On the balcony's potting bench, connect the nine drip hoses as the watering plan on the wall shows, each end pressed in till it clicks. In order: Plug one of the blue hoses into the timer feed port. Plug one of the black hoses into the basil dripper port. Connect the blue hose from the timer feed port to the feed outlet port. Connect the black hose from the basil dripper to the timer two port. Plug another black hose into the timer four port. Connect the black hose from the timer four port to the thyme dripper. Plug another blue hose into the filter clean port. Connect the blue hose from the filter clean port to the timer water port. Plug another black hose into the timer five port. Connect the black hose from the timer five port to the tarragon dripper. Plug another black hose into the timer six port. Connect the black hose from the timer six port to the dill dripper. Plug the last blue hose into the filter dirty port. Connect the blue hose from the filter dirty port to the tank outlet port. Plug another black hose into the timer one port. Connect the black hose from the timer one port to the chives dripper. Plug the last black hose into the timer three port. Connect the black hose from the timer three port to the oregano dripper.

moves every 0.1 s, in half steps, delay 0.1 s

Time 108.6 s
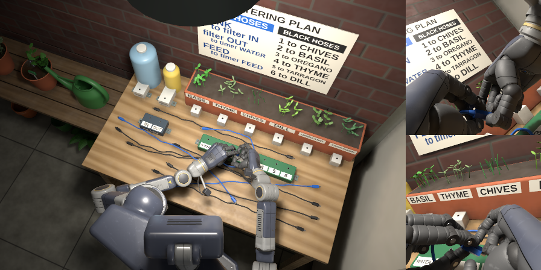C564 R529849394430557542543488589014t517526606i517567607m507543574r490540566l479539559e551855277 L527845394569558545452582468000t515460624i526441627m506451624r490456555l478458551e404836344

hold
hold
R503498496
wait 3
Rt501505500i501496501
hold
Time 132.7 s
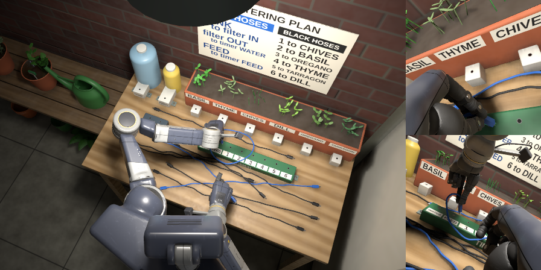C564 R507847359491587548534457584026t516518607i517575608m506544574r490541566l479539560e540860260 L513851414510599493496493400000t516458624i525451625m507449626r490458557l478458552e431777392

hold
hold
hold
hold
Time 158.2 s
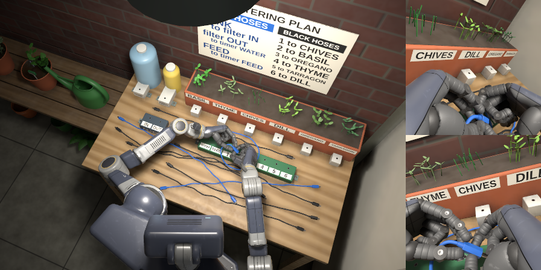C564 R529850399444565552567500574002t518534607i519556608m506545563r490543556l478542550e548854282 L526844400564544437430500429003t515464624i524442626m506448625r490460563l479461557e412826368

Lr500500497l500500498
Lt500494498l500500498
Lt500493498m500504498r500500497l500500498
Rt501504498i500496498 Lt500491498i499505499m499505498l500499498
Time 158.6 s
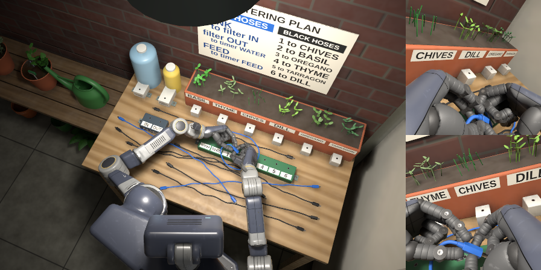C564 R529850399444565552567500574002t518534606i519556608m506545563r490543556l478542550e548854282 L526845400564544437430500429004t516464624i524442626m507448626r490460561l479460555e412826368

Rt500501499i500498499 Li499505498r500499498l500499498
Rt500499500i500501500 Lr500499498
Rt500498500i500502500 Lt500491497i499506498l500499498
Rt500496500i500503500 Lt500492498i499505499r500499498
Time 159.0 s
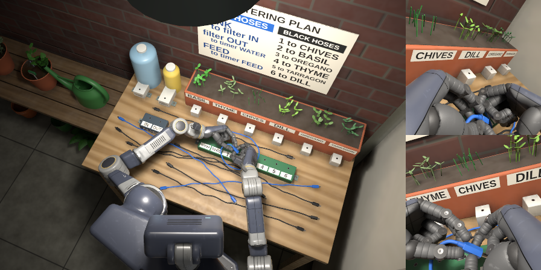C564 R529850399444565552567500574004t518533607i518557608m506545563r490543556l478542550e548854282 L526844400564544437430500429003t516463625i524443625m506448626r490459558l478459552e412826368

Rt500495500i500504500 Lt500494498i499504499m500504498
Rt499489501i498513500m500499505r500498503l500498504 Lr499499500l500500501
Rt498487502i498516500m500498507r500497504l500499503 Lt500498499r499500502l501501502
Rt499492501m500498507r500498506l501498506
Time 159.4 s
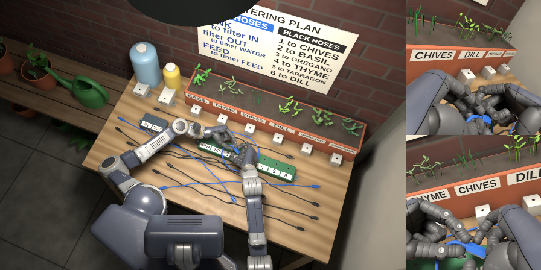C564 R529850399444565552567500574017t517524607i518566608m506545565r490542558l478541552e548854282 L526844400564544437430500429000t515461624i523445625m506451624r490458557l478459552e412826368

Rt499497499m500498505l501499503 Lr500500502l501501502
Rm500499505l500500502 Lt501496499
Rt500500499m500500504r500500502l500500502 Lt501495499i500503499m500501500
Rm500501505r500500502l501499502
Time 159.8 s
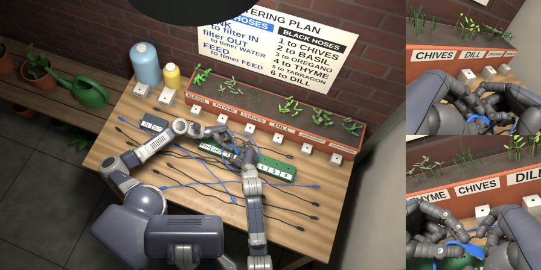C564 R529850399444565552567500574025t516519607i516575608m506542572r490541563l478540556e548854282 L526844400564544437430500429000t515461624i523445625m506452624r490458559l479460554e412826368

Rm500502504r500500502l501499503 Lr500500499l500499499
R501498496r500500502
R507494491 L500496498
R515490484 L500494498
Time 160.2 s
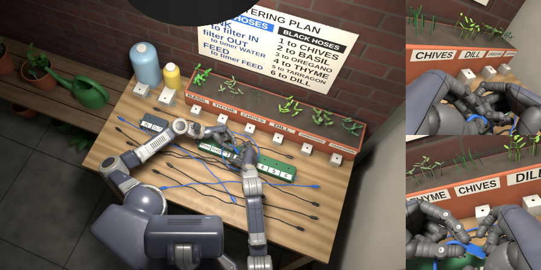C564 R529850398444565551567500574026t516519607i516575608m506544576r490540565l479539559e548854282 L526844400564544437430500429000t515460624i524445625m506452624r490458559l478459553e412826368

R520488477m500500499
R520486473500500498500m500499498 L498496498502498502500t500498499i499501500
R513486468501502494500 L496496501505494509500r500500501l501501501
R501488466503504490500 L493496503505490517500
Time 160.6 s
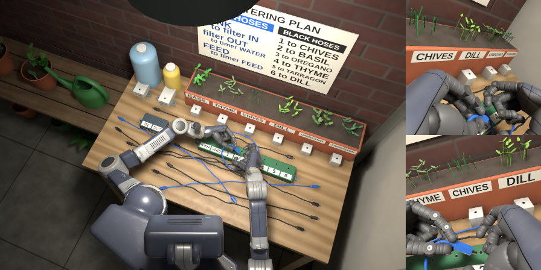C564 R533847393446566552568498573026t516519607i516575608m506544575r490540566l479539560e547855279 L526844401564546439431499427000t515460624i523445625m506453624r490458559l478459553e411824369

R487492468504506488500 L491498505509484524500
R478496472502506486500 L489498508510482526500r500500501l500500501
R476498474502506484500 L487496508510482528500e483404534
R473500476504506486500 L489498508512482528500e492388537
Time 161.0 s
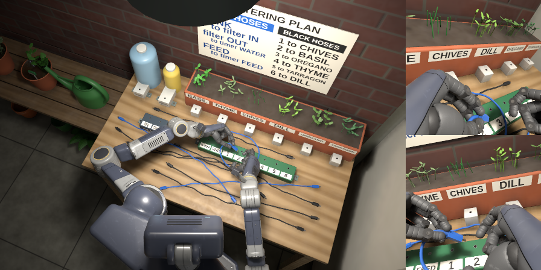C564 R530846387455570556570489570026t516519607i516575608m506543575r490540566l479539560e544857274 L523844403560562450442491419000t515460624i523445625m506453624r490458560l479460555e406807374

R473500476504508486500 L491498509512482528500e505386535
R473498476502508486500 L491498507510482528500
R474498474502506486500 L491498507510480528500
R476498474502506484500 L491496507512480528500
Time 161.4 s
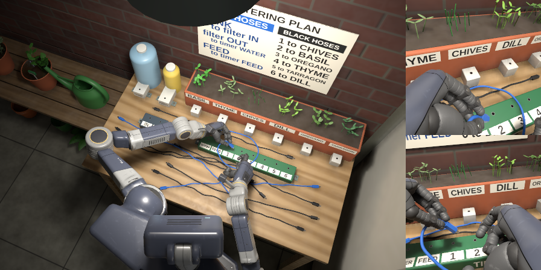C564 R525846383465572560573481566026t516519607i516575608m506543575r490540566l479539560e542858271 L520845406552576462454487412000t515460624i523445625m506453624r490458560l478460555e407789380

R475500476502506484500 L491496509512480528500
R473500476504506486500 L490498511510480528500e540454518
R473500476504506486500 L491500509510482528500e542460519
R475500476502506486500 L491500509510482530500
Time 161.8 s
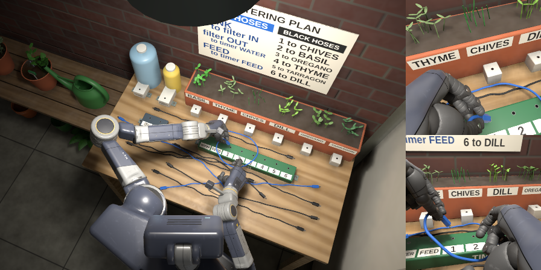C564 R519846377477574563573470561026t516519607i516575608m506543575r490540566l479539560e540859267 L517845409537590477472487405000t515460624i523445625m506453624r490458560l478460555e416772385

R475498476502506486500 L493498509512480528500e548484519
R475500476504506486500 L493498509512480528500e548500519
R477500478502506488500 L493502509510482528500e543514521
R480500483502504490500 L493508509510484526500e543522521
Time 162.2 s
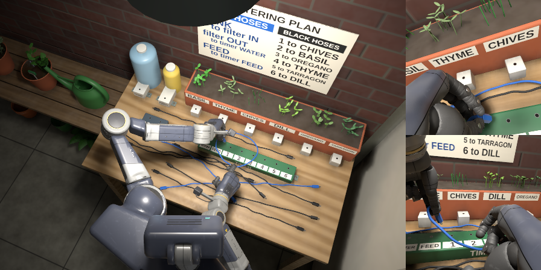C564 R515847373487574565572462558026t516519607i516575608m506543575r490540566l479539560e540859266 L515846412521597487487490401000t515460624i523445625m506453624r490458560l478460555e424770388

R486500488501504492500 L495526505507488519500i500502499e536522518
R490500488501502494500 L496538499504494511500e529518510
L498526498
L501508496
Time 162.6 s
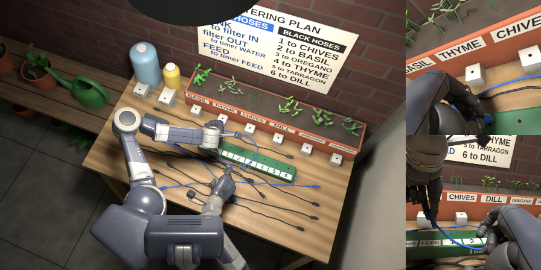C564 R512847371492574566571457556026t516519607i516575608m506543575r490540566l479539560e539859267 L513852413510599493496493400000t515460624i524445625m506453624r490458560l478460555e432774392

hold
hold
L498498498499500504500
L498500498498500510500
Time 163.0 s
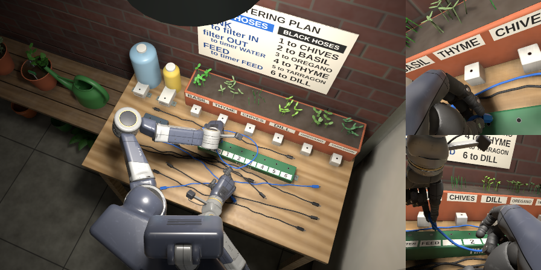C564 R512846371492574566571457556026t516519607i516575608m506543575r490540566l479539560e539859267 L513852413510599493496493400000t515460624i524445625m506453624r490458560l478460555e432775392

L499500496500500512500
L499500496500500510500
L497500495500500510500
L497500495498500510500
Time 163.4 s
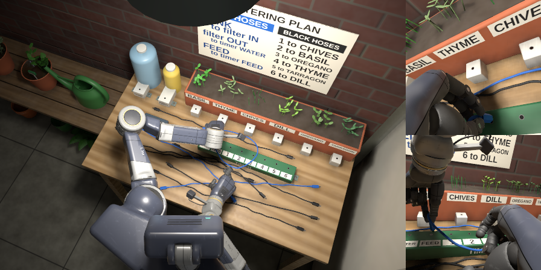C564 R512846371492574566571458556026t516519607i516575608m506543575r490540566l479539560e539859267 L512852413501600492497492400000t515460624i524445625m506453624r490458560l478460555e436774393

L499506496499500506500
L500510498501500504500
L504512499
L509508497500500500500
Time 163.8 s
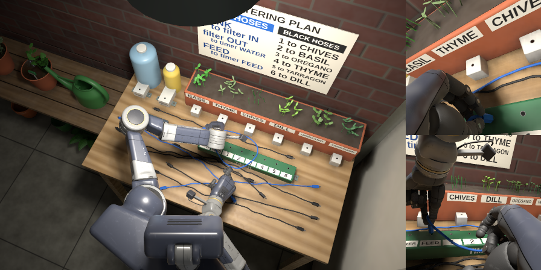C564 R512846371492574566571458556026t516519607i516575608m506543575r490540566l479539560e539859267 L512854413497600492497492400000t515460623i524445625m506453624r490458560l478460555e438774393

L507506495
hold
R500500498
hold
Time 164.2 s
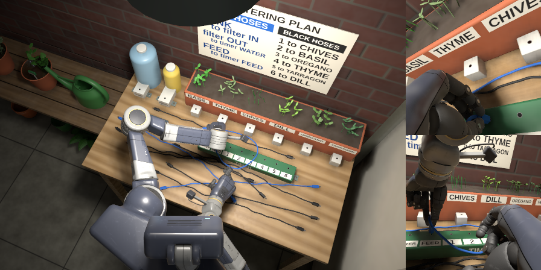C564 R512846370492574566571458556026t516519607i516575608m506543575r490540566l479539560e539859267 L513855413497600492497492400000t515460623i523446625m506454624r490458560l478460555e439775394

L500504498t500496500
L500508498t500495499i500502500r500500499l500500499
L500512498r500500498
L499518496t500495498i499503499m500500501l500499498
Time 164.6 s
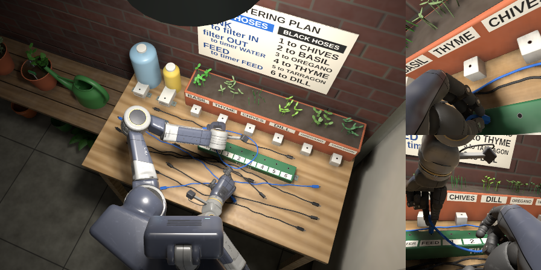C564 R512847370492574566571457556026t516519607i516575608m506543575r490540566l479539560e539859267 L513855413498600492497492400000t515460624i524446625m506454623r490458560l478460554e439775394

L499522496r500499498
L499524496
L497528493e506510503
L495528493
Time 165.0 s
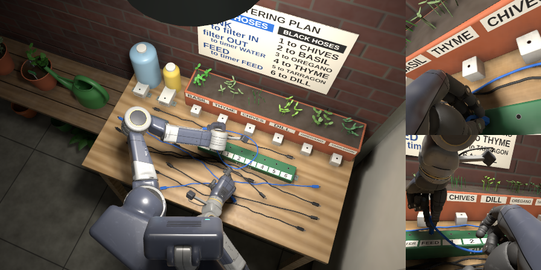C564 R512846370492574566571457556026t516519607i516575608m506543575r490540566l479539560e539859267 L514857413498600493497493400000t516461624i523447624m505457622r490458558l478459553e440776394

hold
Lt500493498i500501500m501497502
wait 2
L499510496
L501500496
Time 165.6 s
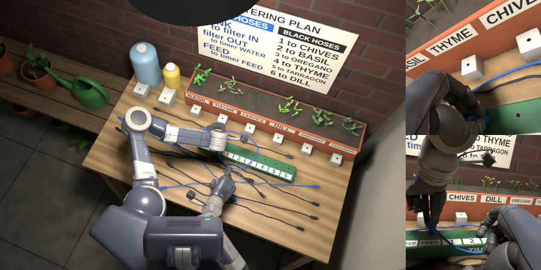C564 R512847370492574566571457556026t516519607i516575608m506543575r490540566l479539560e539858266 L513857413498600493497493400000t516461624i523448624m506457622r490458558l478459553e440776394

L500494498
L500490498
hold
L500492498
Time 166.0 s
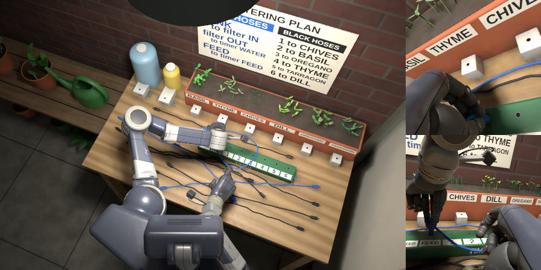C564 R512847371492574566571458556026t516519607i516575608m506543575r490540566l479539560e539859266 L513857413497600491497491400000t516460624i524447625m506455624r490458558l478459553e440776394

hold
hold
hold
Rt500504500i500496500 L500496498
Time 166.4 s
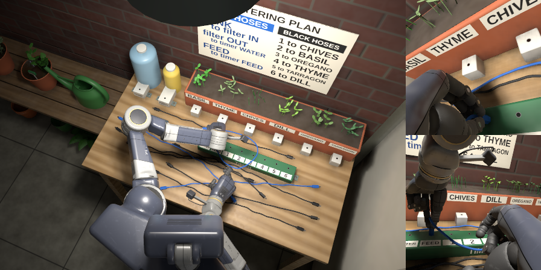C564 R512846371492574566571458556026t516519607i516575608m506543575r490540566l479539560e539858266 L513856413497600492497492400000t516460624i524446625m506454624r490458558l478459553e440776394

Rt500505500i500495500 L500498498t499499499i500499500m500495500r500501501l501501501
Lt499507500i500492500m500486501r500502504l501501504
Lt499513501i500488501m501480502r500501504l501503504
Rt500497500 Lt499514501i500489501m500481502r500502504l500501505
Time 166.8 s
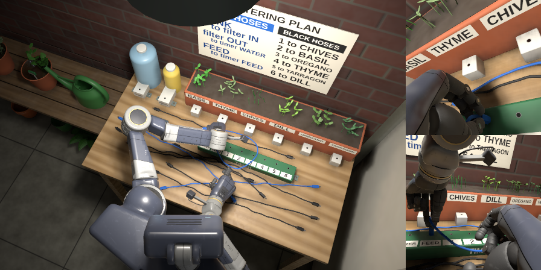C564 R512846370492574566571458556019t516523607i517571608m506543575r490540566l479539560e539858266 L513856413498600492497492400009t516465624i524440625m506442625r490459561l479460556e440776394

R500496498t500499499i500497499m500500498r500500499l500501499 L499496496t499508500r500502503l500501504
R500470498t500499500i500499500m500500499r500500501l500501500e504500527 L499476494t500503500i500498500m500497500r500501503
R501444496t500501500i500499500r500500501 L497450491e495468493
R501438496t501502500i500501500m500500501r500500501l500500501 L495434481m500501500e485466492
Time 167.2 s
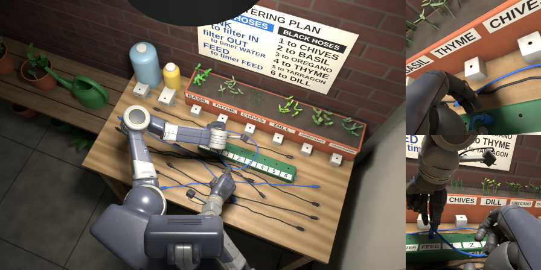C564 R512842371492574566571457556019t516522606i517569608m506543573r490540566l479539559e540858269 L513853413498600492497492400026t515473624i524434626m506432625r490461565l479461560e439775394

R501446496i500501500 L488426470r500499501e475484492
R499468496t500501500 L480430457500500490500e449512490
R498490498 L476438448501500480500e431524485
L474454445504502472500
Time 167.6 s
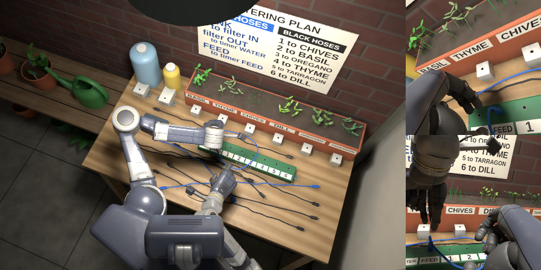C564 R512833370492574566571458556018t517524606i517570608m506543574r490540566l479539560e540857277 L510837406503600492496492400025t515473624i524434626m506433625r490460566l479461560e432771392

L474470447505502468500
L476478448503502468500
L477478450503502470500
L482482461504502474500e443520463
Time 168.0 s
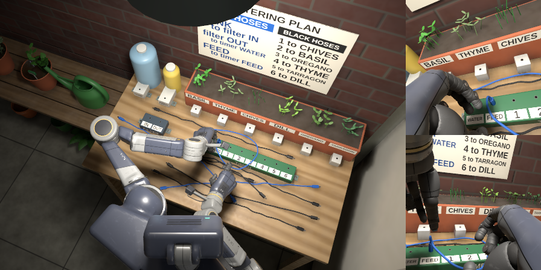C564 R512833370492574566571458556018t517524606i517570608m506543574r490540566l479539560e540857277 L505830395526596496494497400025t515473624i524434626m506433625r490460566l479461560e415776385

L486486470503502480500
L495492483
hold
L503500496500500500500
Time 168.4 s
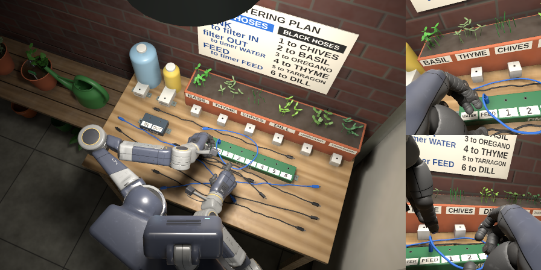C564 R512833370492574566571458556018t517524606i517570608m506543574r490540566l479539560e540857277 L503828390537593497493500400025t515473624i524434626m506433625r490460566l479461560e405780379

L501500496
hold
hold
hold
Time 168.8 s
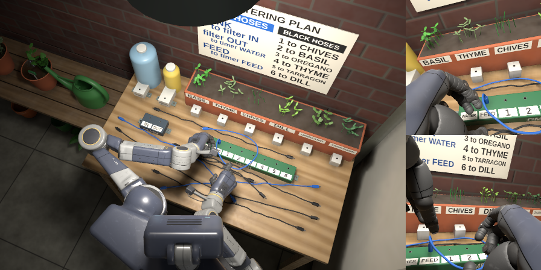C564 R512833371492574566571458556018t517524606i517570608m506543574r490540566l479539560e540857277 L504828390537593497493500400025t515473624i524434626m506433625r490460566l479461560e405780379

Lt500501500i500498500m500501499
Lt500509502i499488502m499509494
Lt499523502i496474502m499519478
Lt500532500i496467499m499520463
Lt501529497i495474496m499511461
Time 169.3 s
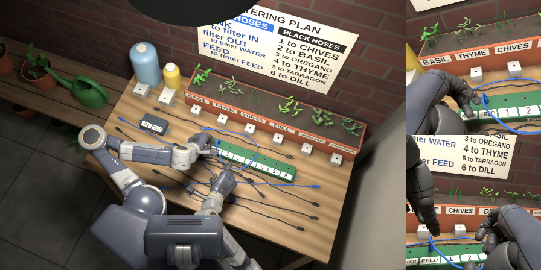C564 R512833371492574566571458556018t517524606i517570608m506543574r490540566l479539560e540857277 L504828390537593497493500400036t515483626i523420628m507444617r490460566l479461560e405780379

Lm500506476
Lt500508498i495495498m501502488
Lm501501494
hold
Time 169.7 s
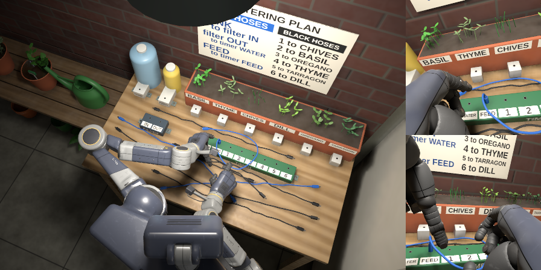C564 R512833371492574566571458556018t517524606i517570608m506543574r490540566l479539560e540857277 L504828390537593497493500400070t515511623i517396624m505457578r490460566l479461560e405780379

Rt500499501i500501502m500500501
Rt501494509i500509511m499501512
Rt502483516i501522517m498513533
Rt499472515i504530513m499544546
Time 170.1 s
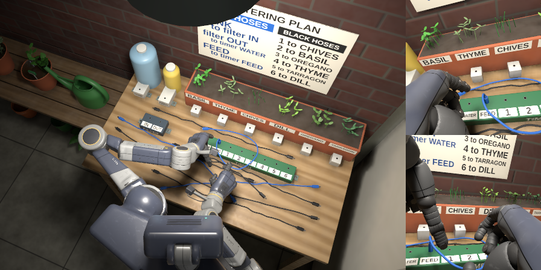C564 R512833371492574566571458556021t517522609i517573612m506543578r490540566l479539560e540857277 L504828390537593497493500400072t515512623i515395624m506456574r490460566l479461560e405780379

Rt498474508i505522505m501557536
Rt499482501i506510500m502549516
Rt499492499m501520502
Ri502501500m500509499
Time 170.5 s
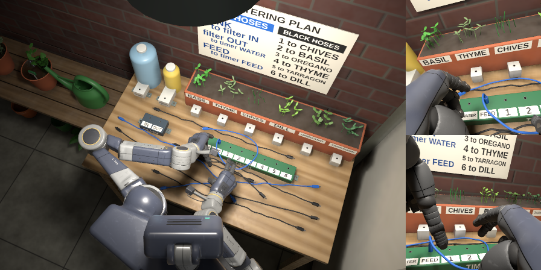C564 R512833371492574566571458556093t516492624i522603625m506597626r490540566l479539560e540857277 L504828390537593497493500400072t515512623i515395624m506456574r490460566l479461560e405780379

Rt499498500m500504500
Ri500501500
Ri500502500e509496509
R500498498e521492519
